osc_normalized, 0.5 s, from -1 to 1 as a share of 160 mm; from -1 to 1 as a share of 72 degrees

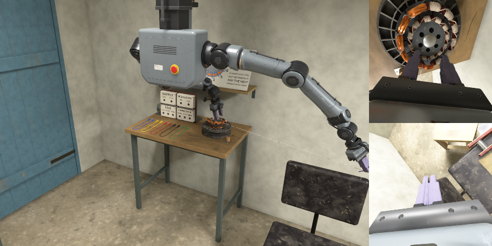R 168 -939 179, 8 -55 -83, -79 48 -39, 3. L 551 -23 141, 32 -8 -94, 91 -26 33, 44. Base. Camera -1244 -782 869, 80 47 -37, 50 -86 0

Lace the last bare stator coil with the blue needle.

[0.336, 0.648, -0.071, 0.023, -0.039, 0.050, 1.00, 0.000, 0.000, 0.000, 0.000, 0.000, 0.000, 0.07, 0.000, 0.000, 0.000]
